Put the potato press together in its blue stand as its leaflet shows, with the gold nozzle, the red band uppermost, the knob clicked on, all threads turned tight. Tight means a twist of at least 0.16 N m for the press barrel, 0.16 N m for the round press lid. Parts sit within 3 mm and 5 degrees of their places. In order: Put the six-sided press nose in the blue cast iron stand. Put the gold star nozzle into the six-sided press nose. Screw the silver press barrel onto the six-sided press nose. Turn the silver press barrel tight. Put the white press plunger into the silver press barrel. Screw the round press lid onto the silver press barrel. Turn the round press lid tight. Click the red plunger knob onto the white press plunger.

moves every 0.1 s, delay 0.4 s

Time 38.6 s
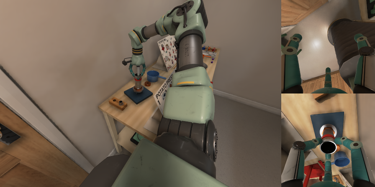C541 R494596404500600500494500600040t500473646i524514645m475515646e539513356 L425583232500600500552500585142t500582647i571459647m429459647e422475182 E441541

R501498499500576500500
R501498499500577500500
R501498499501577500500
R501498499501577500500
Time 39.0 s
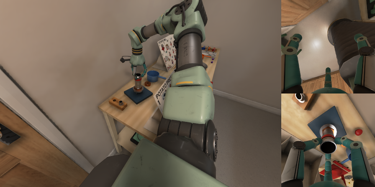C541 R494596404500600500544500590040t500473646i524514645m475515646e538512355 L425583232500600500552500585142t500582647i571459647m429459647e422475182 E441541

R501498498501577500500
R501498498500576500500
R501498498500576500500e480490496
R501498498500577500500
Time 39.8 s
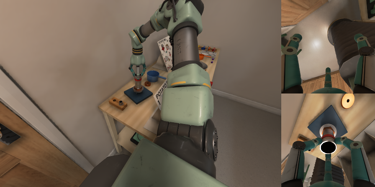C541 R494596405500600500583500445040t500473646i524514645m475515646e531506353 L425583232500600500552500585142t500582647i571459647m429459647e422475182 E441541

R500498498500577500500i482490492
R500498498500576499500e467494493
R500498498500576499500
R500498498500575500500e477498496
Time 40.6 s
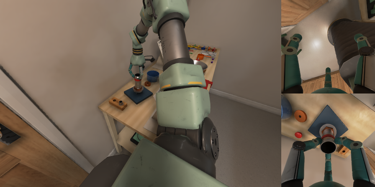C541 R494597404500600500433500426040t500473646i524514645m475515646e515500348 L425583232500600500552500585142t500582647i571459647m429459647e422475182 E441541

R500498498501573500500e502502502
R500498498500566500500e505502503
R500498498500555500500e509503504
R500498498500537500500
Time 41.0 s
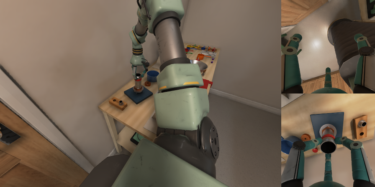C541 R494596404500600500400500500040t500473646i524514646m475515646e512499347 L425583232500600500552500585142t500582647i571459647m429459647e422475182 E441541

hold
Re502503502
hold
hold
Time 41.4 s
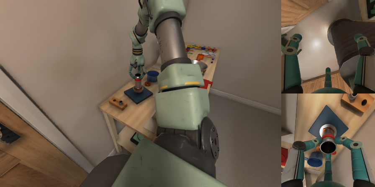C541 R494597404500600500427500568040t500473646i524514646m475515646e514499348 L425584232500600500552500585142t500582647i571459647m429459647e422475182 E441541

hold
hold
Rt500511496i488494496m513490495
Rt500503499i497498499m503498499
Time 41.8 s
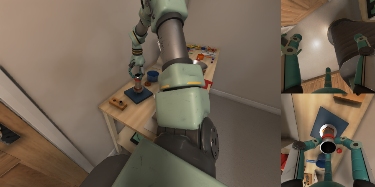C541 R494597404500600500440500580040t500473646i524514646m475515646e515499348 L425584232500600500552500585142t500582647i571459647m429459647e422475182 E441541

R500498499500498500500t500499500i501500500m499500500
R500499499500494500500t500498500i502501500m498501500
R500499498500482500500t500497500i503502500m498501500e510505504
R501499498500469500500t500497500m498502500e522508507
R501498498500451500500i501501500e533513510
R501498499500438500500
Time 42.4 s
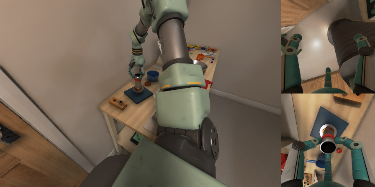C541 R494597404500600500439500579043t500471647i525514646m474516647e515499348 L425583232500600500552500585142t500582647i571459647m429459647e422475182 E441541

R501498499500430501500t500499500m500500499
R501498499500426501500t500499500i501500500m500499500
R500498499500425500500t500499500i501501500
R500498499500425500500t500499500i502501501
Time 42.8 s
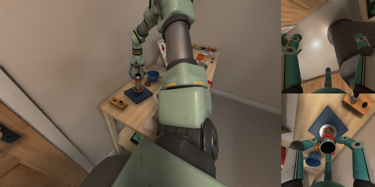C541 R494597404500600500414500552049t500468647i527516646m471517647e521501350 L425583232500600500552500585142t500582647i571459647m429459647e422475182 E441541

R500498499500425500500m499500500
R501498499500425500500
R501498499500424500500
R501498498500424500500
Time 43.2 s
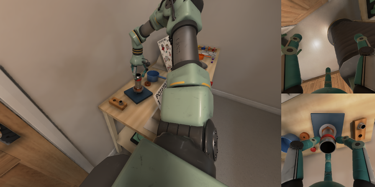C541 R494596404500600500404500472050t500467647i528516646m471517646e530505352 L425583232500600500552500585142t500582647i571459647m429459647e422475182 E441541

R500498498500425500500
R500498498500425500500
R500499499500425500500
R501499499500424500500
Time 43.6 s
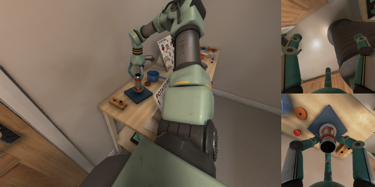C541 R494596404500600500457500410052t500466647i529517647m471517646e534509354 L425583232500600500552500585142t500582647i571459647m429459647e422475182 E441541

R501499499500424500500
R501498498500425500500
R500498498500425500500
R500498498500425500500
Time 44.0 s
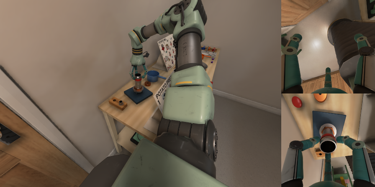C541 R494596404500600500538499408052t500466647i530517647m470517646e537512355 L425583232500600500552500585142t500582647i571459647m429459647e422475182 E441541

R500498498500424500500
R501498499500424500500
R501498498500424500500
R501498499500425500500
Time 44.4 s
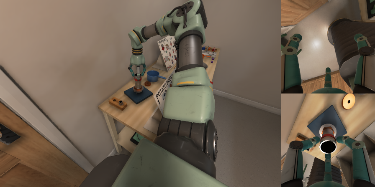C541 R494596404501600500594499467052t500466647i529517647m470517646e539514356 L425583232500600500552500585142t500582647i571459647m429459647e422475182 E441541

R500498498499425500500
R500498499499427500500
R500499498499436500500
R501499498500449500500
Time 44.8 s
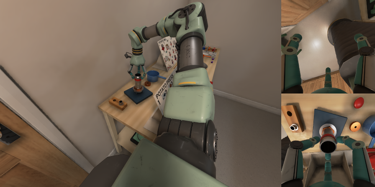C541 R494597404501600500587499549052t500466647i529517647m470517646e541515356 L425583232500600500552500585142t500582647i571459647m429459647e422475182 E441541

R501498498500468500500
hold
hold
R500498499
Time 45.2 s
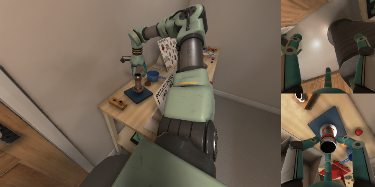C541 R494597404500600500527500596052t500466647i529517647m470517646e542517357 L425583232500600500552500585142t500582647i571459647m429459647e422475182 E441541

hold
hold
Rt500505500i495497500m504498500
hold
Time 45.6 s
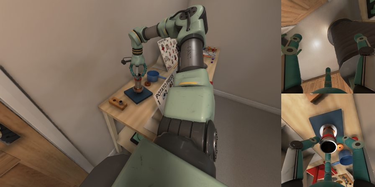C541 R494596404500600500507500600052t500466647i529517647m470517646e542517357 L425583232500600500552500585142t500582647i571459647m429459647e422475182 E441541

Rt500505500i495497500m504498500
R501498498500501500500i495497500m504498500
R501498498500504500500t500500499i499499499m501499500
R501498498500509500500t500507498i491495497m507496498
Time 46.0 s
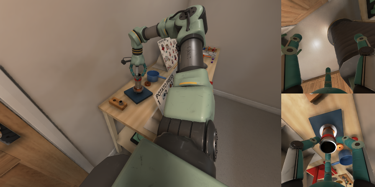C541 R494596404500600500507500600048t500469647i528516647m472516646e542517357 L425583232500600500552500585142t500582647i571459647m429459647e422475182 E441541

R501499498501522500500t500513495i484491492m515491493
R500498498501537500500t500518493i478488489m521488490
R500498499501553500500e498501501
R500498499500565500500i479489490m519487491
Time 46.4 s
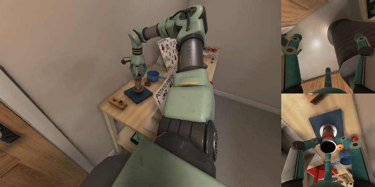C541 R494596404500600500509500600043t500470647i525514647m474515647e542517357 L425583232500600500552500585142t500582647i571459647m429459647e422475182 E441541

R501498499500571501500t500516494
R501498498501574500500
R501498498501574500500
R500498498500574500500
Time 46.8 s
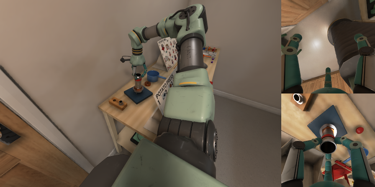C541 R494597404501600500548500588040t500473646i524513646m476515646e542517357 L425583232500600500552500585142t500582647i571459647m429459647e422475182 E441541

R500498498500574500500
R500498498500575500500
R501498498500575500500
R501498498501575500500
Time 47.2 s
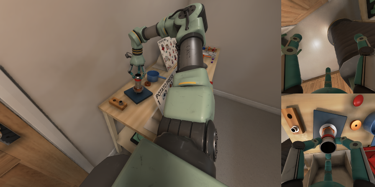C541 R494597404500600500597500525040t500473646i524513646m476515646e541516356 L425583232500600500552500585142t500582647i571459647m429459647e422475182 E441541

R501498498501574500500
R501498498500574499500
R500498498500574500500
R500498499500575500500e491495499
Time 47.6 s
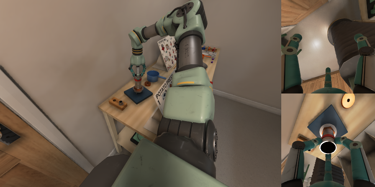C541 R494597404500600499583500445040t500473646i524513646m476515646e540514356 L425583232500600500552500585142t500582647i571459647m429459647e422475182 E441541

R500498499500575500500i479490490m518486490
R501498498500575500500
R501498498500575500500
R500498498500574500500
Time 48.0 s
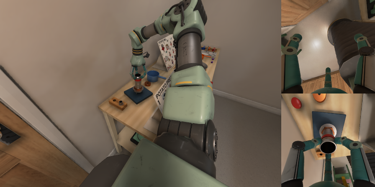C541 R494597404500600500516500401040t500473646i524513646m476515646e537512355 L425583232500600500552500585142t500582647i571459647m429459647e422475182 E441541

R500498498500574500500
R500498498500574500500
R500498498500575500500
R500498498500575500500
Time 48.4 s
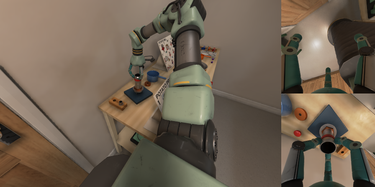C541 R494597404500600500437500422040t500472646i523514646m475514646e535509354 L425583232500600500552500585142t500582647i571459647m429459647e422475182 E441541

R501498498500575500500
R501498499500572500500
R501498499500563500500e482495497
R500498499500549500500
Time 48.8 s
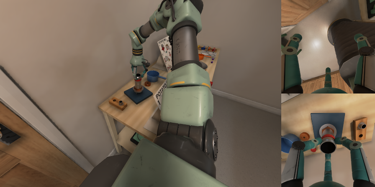C541 R494597404500600500400500494040t500472646i523514646m475514646e530506353 L425584232500600500552500585142t500582647i571459647m429459647e422475182 E441541

R500498499501531500500
hold
hold
hold
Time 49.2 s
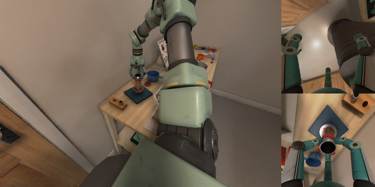C541 R494597404500600500425500566040t500472646i523514646m475514646e524502351 L425584232500600500552500585142t500582647i571459647m429459647e422475182 E441541

hold
Rt500512496i485492494m515490494
Rt500504499i495497498m505496498
R501498498500497501500t500499500i501500500m499500500
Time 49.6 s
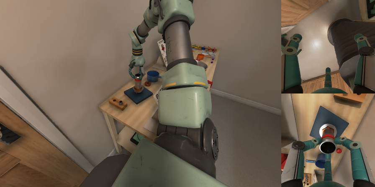C541 R494597405500600500439500579040t500472646i523514646m475514646e522502350 L425583232500600500552500585142t500582647i571459647m429459647e422475182 E441541

R501498498500493500500t500498500i502501500m498501500
R501498498500482500500t500497500i502502500m498502500
R500498498500469500500i502502500m498502500
R500498499500451500500t500498500m499501500
R500498498500437500500i502501500
R501498499500428500500t500499500i502501500m499500500
R501498499500425500500t500499500
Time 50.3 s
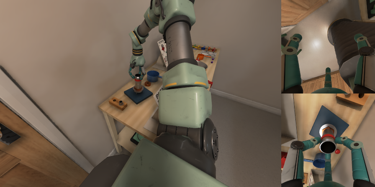C541 R494597404500600500431500572046t500469646i526515647m473516646e522502350 L425583232500600500552500585142t500582647i571459647m429459647e422475182 E441541

R501498499500424500500t500499500
R500498499500423500500i501500500
R500498498500423500500m500501500
R500498498500423500500
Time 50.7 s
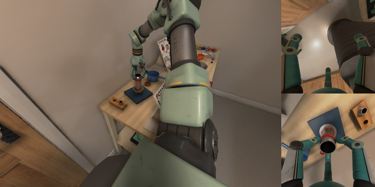C541 R494597404500600500401500512050t500467647i528517647m471516646e528504352 L425583232500600500552500585142t500582647i571459647m429459647e422475182 E441541

R500498498500423500500
R500498498500423500500
R501498499500423500500
R501498499500423500500
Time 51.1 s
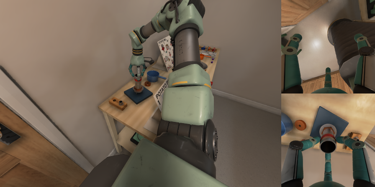C541 R494597404500600500426500433051t500467647i529517647m471517646e533508353 L425583232500600500552500585142t500582647i571459647m429459647e422475182 E441541

R501498499500423500500
R500499498500423500500
R500498498500423500500
R500499498500423500500
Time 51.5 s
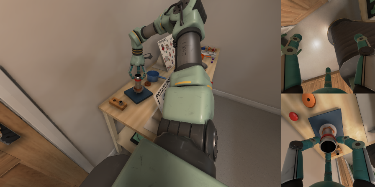C541 R494597404500600500503500400051t500467647i529517647m471517646e537511355 L425583232500600500552500585142t500582647i571459647m429459647e422475182 E441541

R500498498500423500500
R501498498500423500500
R501498498500423500500
R501498498500423500500
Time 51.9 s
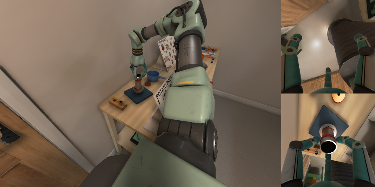C541 R494597404500600500578500437051t500467647i529517647m471517646e539514356 L425583232500600500552500585142t500582647i571459647m429459647e422475182 E441541

R501498499500423500500
R500498499500423500500
R500498499500423500500
R500499498500425500500
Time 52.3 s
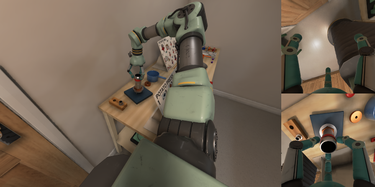C541 R494597404501600500598499518051t500467647i529517647m471517646e541515356 L425583232500600500552500585142t500582647i571459647m429459647e422475182 E441541

R501499498500435500500
R501498498500448500500
R501498499500468500500
hold
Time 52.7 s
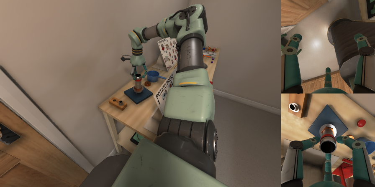C541 R494597405500600501550499586051t500467647i529517647m471517646e542517357 L425583232500600500552500585142t500582647i571459647m429459647e422475182 E441541

R500498498500495500500
R500498498
hold
R501498499500500500500
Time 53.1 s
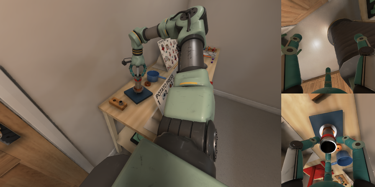C541 R494597404500600501497499600051t500467647i529517647m471517646e543518357 L425583232500600500552500585142t500582647i571459647m429459647e422475182 E441541

hold
hold
R500498498
hold
Rt500504500i496498500m503498500
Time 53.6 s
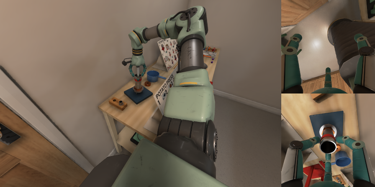C541 R494597404500600500495500600051t500467647i529517647m471517646e543518357 L425583232500600500552500585142t500582647i571459647m429459647e422475182 E441541

Rt500505500i496497500m504497500
Rt500505500i496497500
Rt500505500i496497500m504498500
R501498499500501500500t500500499i498499500m499500500
R501498499500504500500t500506498i492496497m508495497
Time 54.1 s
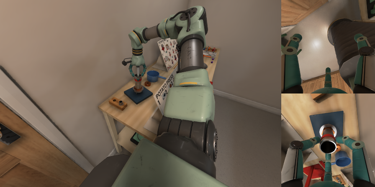C541 R494597404500600500495500600048t500468647i528516647m472516646e543518357 L425583232500600500552500585142t500582647i571459647m429459647e422475182 E441541

R501499499500509500500t500512495i485491493m515491493
R500499498500522500500t500517494i479488490m521488490e498503502
R500498498500537500500
R500498498500554500500t500516494
R501498498501565500500
